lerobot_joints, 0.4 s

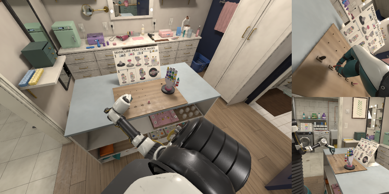R joints 10 4 94 -33 -70 28, 486 -359 50, -1 -33 -94, 85 -50 16, 0, tips 17 39 124, 18 51 125, 6 45 63, -10 43 56, -22 42 51. Torso joints 375. Base. Head -48 46. Camera 55 -64 677, 45 -52 -73, -74 -67 1
{"j1.pos": 10.4, "j2.pos": 3.6, "j3.pos": 94.2, "j4.pos": -33.3, "j5.pos": -70.4, "j6.pos": 28.2, "grip.pos": 0, "thumb_x.pos": 16.7, "thumb_y.pos": 39.3, "thumb_z.pos": 124.0, "index_x.pos": 18.0, "index_y.pos": 51.4, "index_z.pos": 125.3, "middle_x.pos": 6.3, "middle_y.pos": 44.6, "middle_z.pos": 63.3, "ring_x.pos": -10.5, "ring_y.pos": 42.8, "ring_z.pos": 55.6, "little_x.pos": -22.0, "little_y.pos": 41.8, "little_z.pos": 50.6, "t1.pos": 375.4, "forward.pos": 0.0, "left.pos": 0.0, "turn_left.pos": 0.0, "pan.pos": -47.9, "tilt.pos": 45.8}

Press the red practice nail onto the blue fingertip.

{"j1.pos": 12.4, "j2.pos": 1.9, "j3.pos": 88.7, "j4.pos": -38.7, "j5.pos": -71.0, "j6.pos": 30.6, "grip.pos": 0, "thumb_x.pos": 16.1, "thumb_y.pos": 48.3, "thumb_z.pos": 121.1, "index_x.pos": 19.0, "index_y.pos": 40.8, "index_z.pos": 121.1, "middle_x.pos": 6.3, "middle_y.pos": 44.7, "middle_z.pos": 63.2, "ring_x.pos": -10.7, "ring_y.pos": 43.0, "ring_z.pos": 55.2, "little_x.pos": -21.5, "little_y.pos": 41.7, "little_z.pos": 50.7, "t1.pos": 375.4, "forward.pos": 0.0, "left.pos": 0.0, "turn_left.pos": 0.0, "pan.pos": -47.7, "tilt.pos": 45.8}
